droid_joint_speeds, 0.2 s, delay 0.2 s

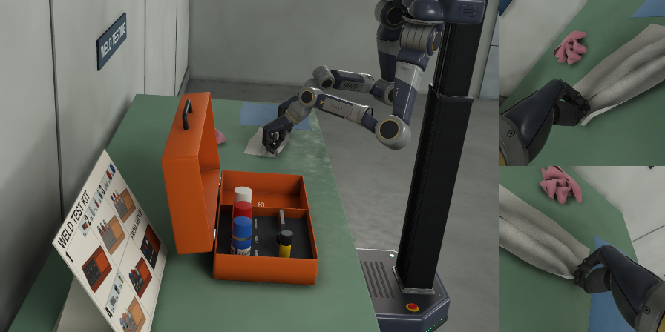R joints -5 -3 -19 103 -24 -71 41, 429 -117 21, 0 0 -100, 97 -26 0, 0, tips 17 38 125, 23 50 125, 8 50 125, -10 42 57, -21 41 51. L joints 54 29 -89 94 13 -59 26, 489 109 21, 0 0 -100, -97 26 0, 0, tips 15 -47 122, 24 -49 125, 5 -46 124, -10 -41 58, -21 -41 52. Torso joints 636. Base. Camera 637 2134 837, -3 -92 -40, -100 0 7

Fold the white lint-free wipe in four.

[0.00, 0.06, 0.00, 0.06, 0.04, -0.12, -0.05, 1.00, 0.000, 0.000, 0.000, 0.000, 0.000, 0.000, 0.000, 0.000, 0.000, 0.000, 0.000, 0.000, 0.000, 0.000, 0.000, -0.08, 0.06, 0.09, 0.06, 0.05, -0.10, 0.01, 1.00, 0.000, 0.000, 0.000, 0.000, 0.000, 0.000, 0.000, 0.000, 0.000, 0.000, 0.000, 0.000, -0.002, -0.005, -0.006, 0.000, 0.000, 0.000, 0.00]
